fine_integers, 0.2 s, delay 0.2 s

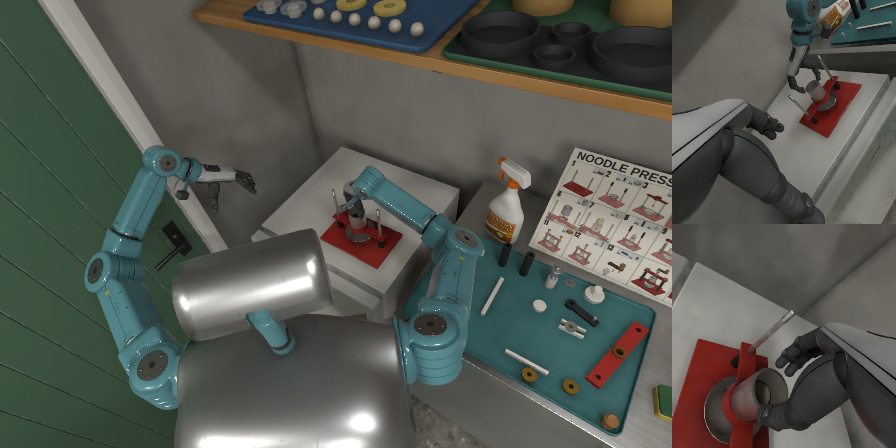R 617 -130 94, 1 -1 -100, 94 34 1, 50, tips 15 15 125, 24 79 126, 6 79 126. L 552 198 271, 0 0 -100, -50 86 0, 96, tips 15 12 123, 21 -106 124, 4 -106 125. Base. Camera -199 -162 986, 65 8 -76, -5 -99 -15
61726,-13009,9364,17980,25615,-5,4984,1541,1451,12456,2394,7938,12566,623,7932,12569,55207,19779,27115,8173,-30318,65,9600,1516,1197,12310,2120,-10566,12424,411,-10619,12530,0,0,0

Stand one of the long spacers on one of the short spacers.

61721,-13022,11347,17990,25628,-33,5038,1550,1457,12458,2390,7956,12566,608,7948,12569,55216,19771,27137,8173,-30318,65,9600,1516,1197,12310,2120,-10566,12424,411,-10619,12530,-20,1,-4
